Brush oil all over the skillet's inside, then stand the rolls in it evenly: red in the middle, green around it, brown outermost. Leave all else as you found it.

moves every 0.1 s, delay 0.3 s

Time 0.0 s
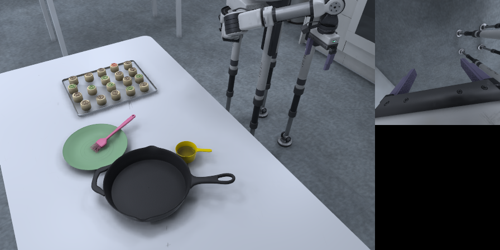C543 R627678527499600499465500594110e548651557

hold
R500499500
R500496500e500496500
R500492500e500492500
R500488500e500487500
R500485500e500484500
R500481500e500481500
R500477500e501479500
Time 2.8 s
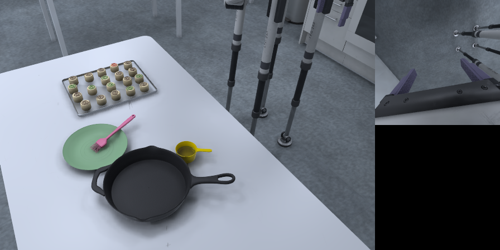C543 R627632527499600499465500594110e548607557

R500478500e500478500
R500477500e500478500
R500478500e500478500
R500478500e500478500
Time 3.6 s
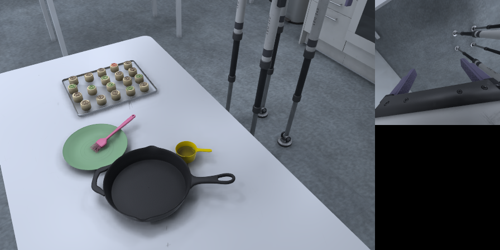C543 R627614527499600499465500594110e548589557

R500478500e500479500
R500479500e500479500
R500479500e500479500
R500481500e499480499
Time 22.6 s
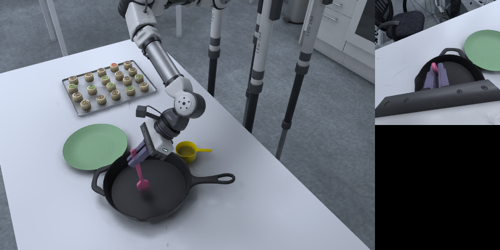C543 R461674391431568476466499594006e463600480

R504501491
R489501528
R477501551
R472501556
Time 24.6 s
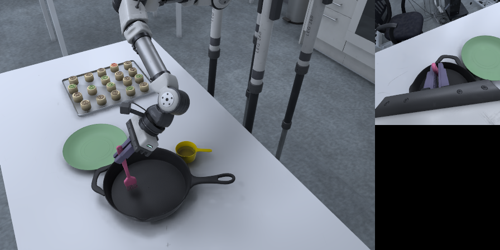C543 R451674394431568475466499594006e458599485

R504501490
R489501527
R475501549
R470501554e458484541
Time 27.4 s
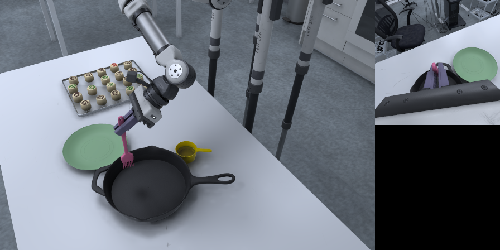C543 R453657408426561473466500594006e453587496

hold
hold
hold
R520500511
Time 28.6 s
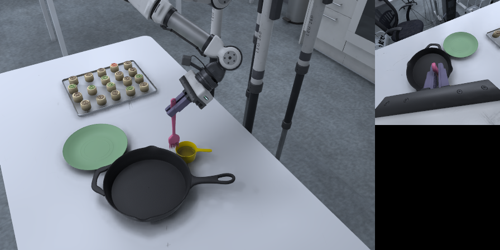C543 R487658428426561472465501594006e459588488

R499533500e499530492
R500522500
R500505500
R500479500
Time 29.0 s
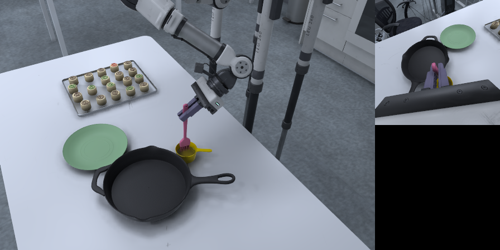C543 R494669432426561473466500594006e463592482

R498458498
R488455489
R476467478501500499500
R465483467
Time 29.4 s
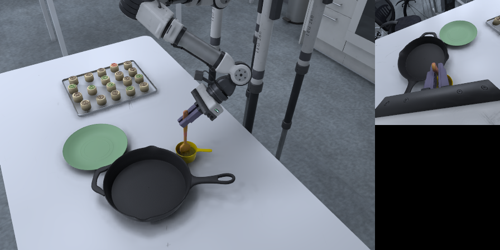C543 R494672432426561473466500594006e463595481

R460494462501500498500e490500512
R458500460500500498500
R457501460500499497500
R457500459500499498500
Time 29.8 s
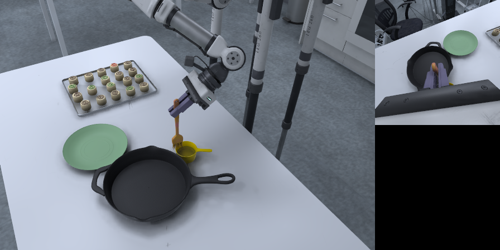C543 R485658424426562473466500594006e460586488

R458500460500499498500
R459500459500500498500
R458501460500500498500
R458503460500499498500
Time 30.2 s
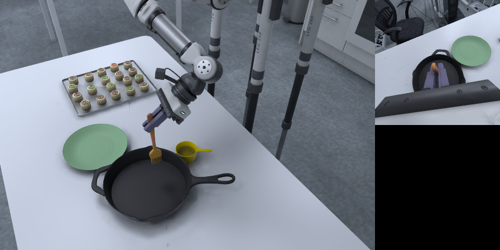C543 R468658408429565474466500594006e457588490

R462506463500499498500
R473518473
R485532484
R494541494
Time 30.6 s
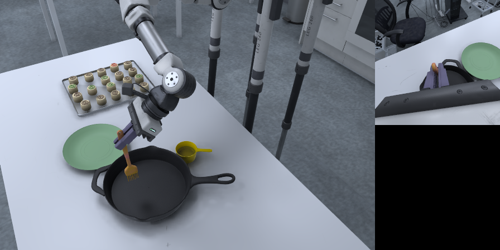C543 R451658392430567475466500594006e458592487

R499539498
R500525500
R501510500
hold
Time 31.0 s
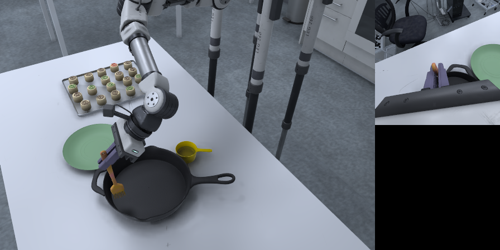C543 R443668384431568475466500594006e460601482

hold
R500502500501500499500
hold
hold
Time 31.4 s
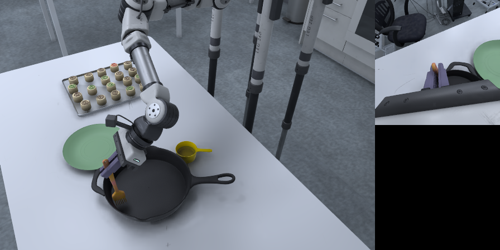C543 R443674384431568474466501594006e460604482

hold
R494501520
R487501540
R481501553e468488541
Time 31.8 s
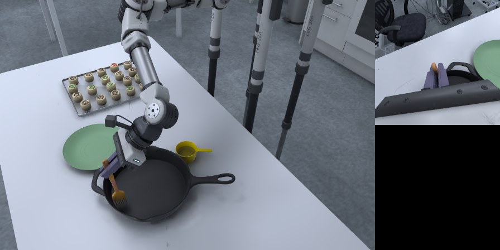C543 R443674384431568475466500594006e461604481

R484501547
R498501511
R514501472
R526501449
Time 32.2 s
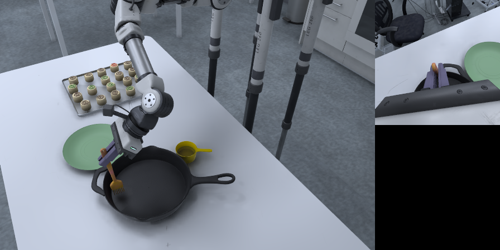C543 R439674396432568473465501594006e452601492

R531501446
R530501447
R524501453
R508501487
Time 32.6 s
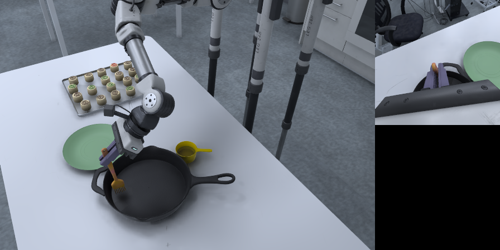C543 R442674391431569475466500594006e456602487

R492501527
R484501552
R485501559
R488501559e466485543
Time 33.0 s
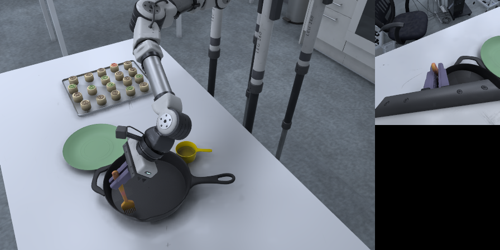C543 R451674375431568476466498594006e469607474

R488501559
R485501558
R484501551502501500500
R495501515
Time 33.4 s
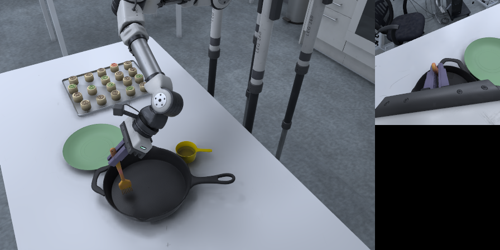C543 R446674397432568473465501594006e454600490

R509501476
R520501454
R525501451
R526501452
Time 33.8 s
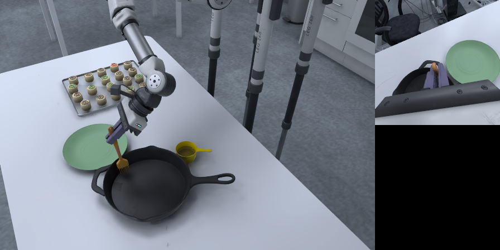C543 R441674414432569474465502594006e446596504

R526501452
R527501452
R527501452
R524501451
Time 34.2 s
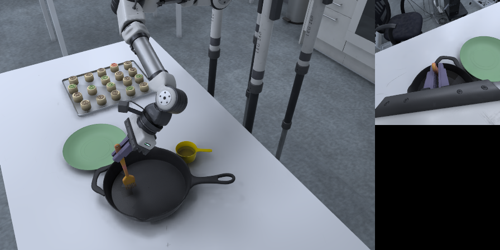C543 R450674395431568476466499594006e456601487

R518501457
R504501490
R490501527
R482501552e451485539
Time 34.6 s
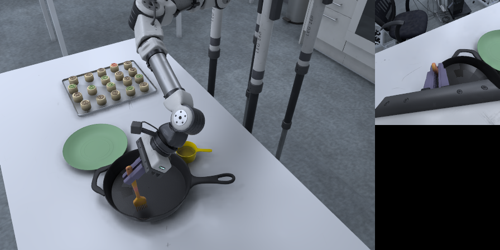C543 R460674376431568476466499594006e471607472

R482501558e454485542
R484501559
R485501559
R485501560
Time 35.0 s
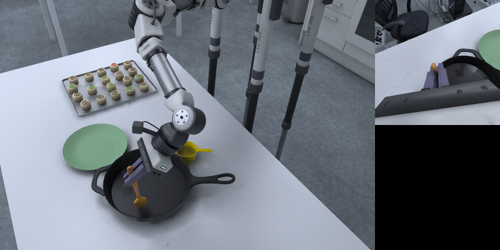C543 R459674381431568474465501594006e466605476

R484501559
R482501558
R483502551
R494501517
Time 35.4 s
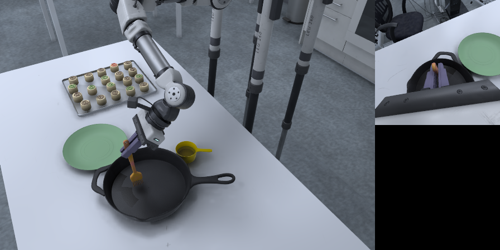C543 R453674404431568474465501594006e452598492

R508501479
R518501456
R522501453
R523501455
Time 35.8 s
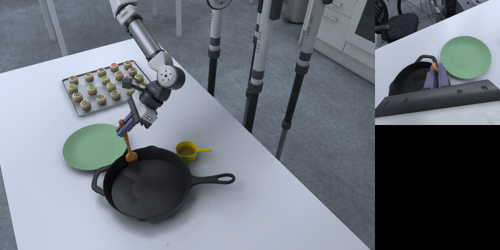C543 R448674422432568474465502594006e445594506

R523501454
R524501453
R524501454
R523501454e532518468
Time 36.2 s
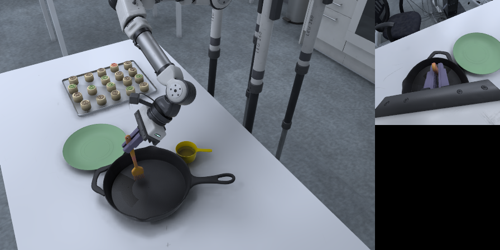C543 R456674404431568476466499594006e454598490

R523501454
R521501453
R517501459
R503501492
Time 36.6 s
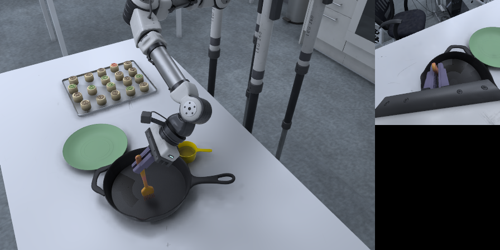C543 R465674385431568476466499594006e467604476

R490501529
R481501552
R481501558
R483501559
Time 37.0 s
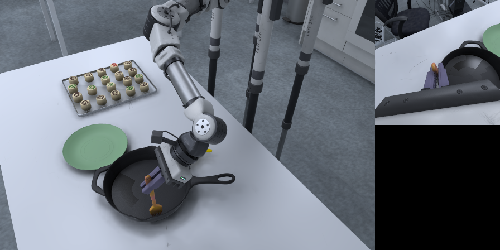C543 R472674372430568476466498594006e479609467

R484501559
R484501560e468487539
R483501560e470488541
R482501559
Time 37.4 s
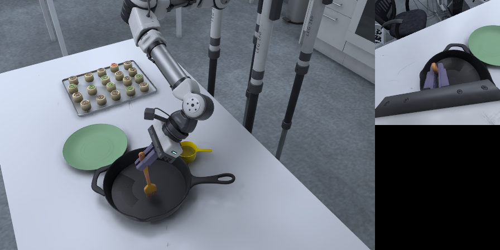C543 R465674393432568473465501594006e462601481

R482498555502501501500
R490482537501501503500
R502463518499501506500
R516456507498500507500
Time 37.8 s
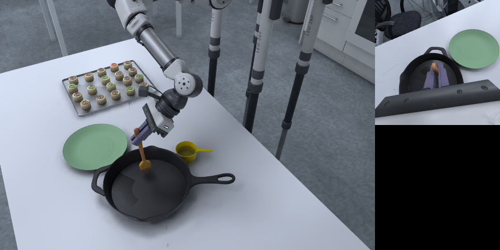C543 R459674416432568473465501594006e450596497

R526462506498500506500
R536478507
R544492508
R549501508e515507473
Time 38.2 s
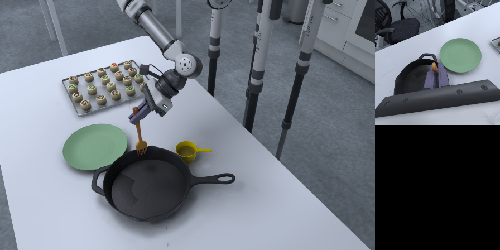C543 R459663426427564473466500594006e448586504

R550502508e518510470
R549502508e519510470
R546501508e521508471
R530501505e516507480
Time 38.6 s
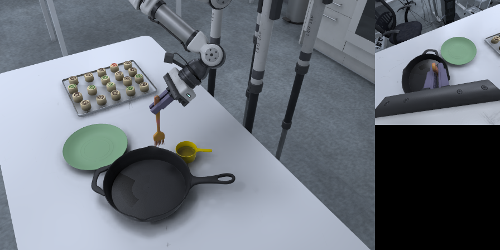C543 R476657429426561473466500594006e454584496

R512500502
R501500500500500500500
R499500500
hold
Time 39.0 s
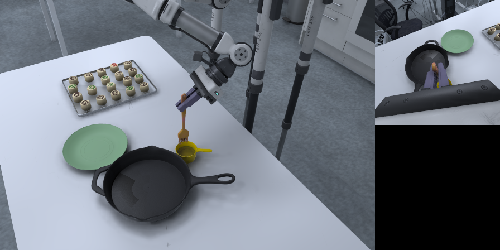C543 R493658432426561473466500594006e462587485

R500509500e502498498
R500525499501500498500e506499494
R500537499501500497500e506508491
R500541499501500496500
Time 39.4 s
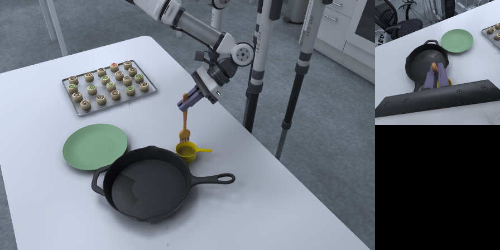C543 R494658432426561473466500594006e462588485

R500533500
R500518500
R501492500
R501467500
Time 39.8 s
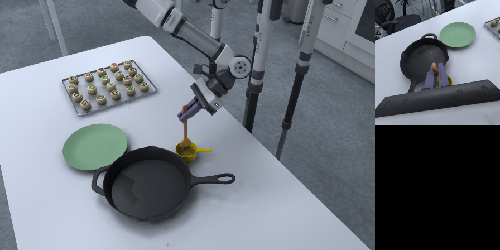C543 R494670432428564474466500594006e463591482

R496454491
R491460476500500501500
R485476460
R482489449499500502500e505508491
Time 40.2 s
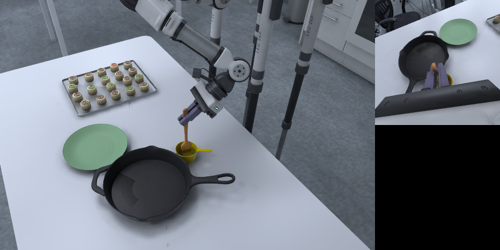C543 R494669432428565473466500594006e463590483

R480496444499500503500e506515487
R480499444498499503500e510516484
R480499443498499503500
R480500443
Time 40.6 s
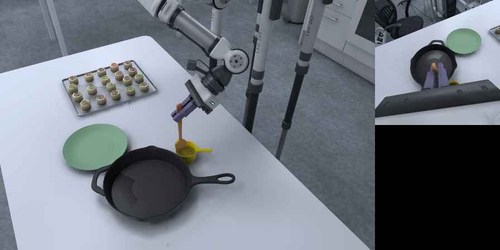C543 R489658418427564474466500594006e464585484

R480501444499499502500
R480502445499499503500
R484510454498499503500
R490525469
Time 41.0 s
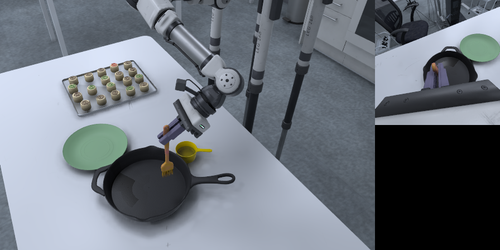C543 R480657395425560473466500594006e470591477

R495537485
R498542495
R499533499
R501518500500500500500
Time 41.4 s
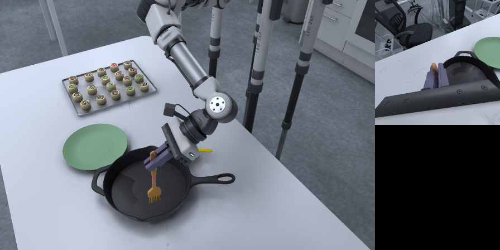C543 R474661377423558472466500594006e478598469

hold
hold
hold
hold
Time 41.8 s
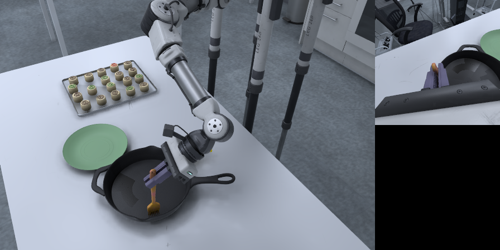C543 R473674375423557472465500594006e479606467

hold
hold
R493502521
R486501541
